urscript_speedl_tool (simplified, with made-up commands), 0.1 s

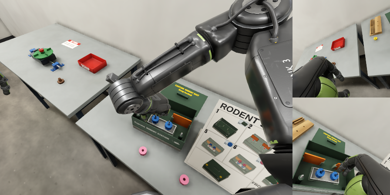R 24 434 296, 0 100 3, 76 -2 65, 48, tips 15 16 125, 24 79 126, 6 78 125, -10 40 66, -21 39 59. L -404 294 259, -1 100 0, -15 0 -99, 11, tips 15 -29 124, 15 -65 126, 6 -44 74, -10 -40 66, -21 -39 59. Base. Camera 628, 0 76 65, 100 0 0

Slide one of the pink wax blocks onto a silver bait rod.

right: speedl(in_tool([-0.036, -0.142, 0.019, 0.01, 0.00, -0.83]), a=5)
right: rq_move(128)
right: set_thumb([0.000, 0.000, 0.000])
right: set_index([0.000, 0.000, 0.000])
right: set_middle([0.000, 0.000, 0.000])
right: set_ring([0.000, 0.000, 0.000])
right: set_little([0.000, 0.000, 0.000])
left: speedl(in_tool([-0.003, 0.003, 0.000, 0.00, 0.00, 0.00]), a=5)
left: rq_move(227)
left: set_thumb([0.000, 0.000, 0.000])
left: set_index([0.000, 0.000, 0.000])
left: set_middle([0.000, 0.000, 0.000])
left: set_ring([0.000, 0.000, 0.000])
left: set_little([0.000, 0.000, 0.000])
set_base([0.000, 0.000, 0.00])
